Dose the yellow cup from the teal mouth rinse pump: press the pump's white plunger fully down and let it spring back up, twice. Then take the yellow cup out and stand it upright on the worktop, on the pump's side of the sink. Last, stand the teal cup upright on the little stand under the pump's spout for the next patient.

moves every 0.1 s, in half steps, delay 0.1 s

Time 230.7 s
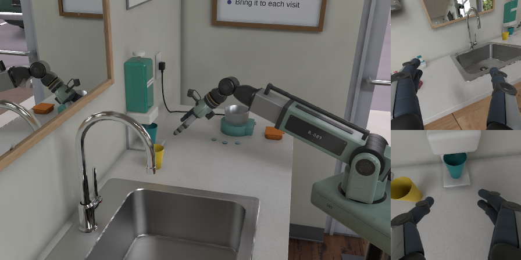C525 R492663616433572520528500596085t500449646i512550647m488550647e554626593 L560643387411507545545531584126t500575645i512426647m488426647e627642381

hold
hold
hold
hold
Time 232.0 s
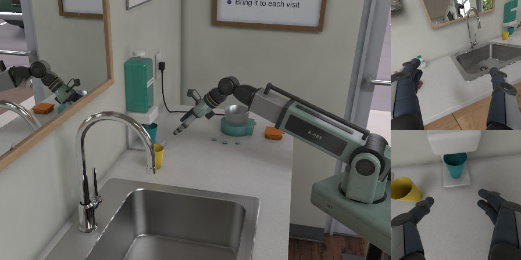C525 R492663616433572519528500596085t500449646i512550647m488550647e553626593 L560643387411507545545531584126t500575645i512426647m488426647e627642381

done
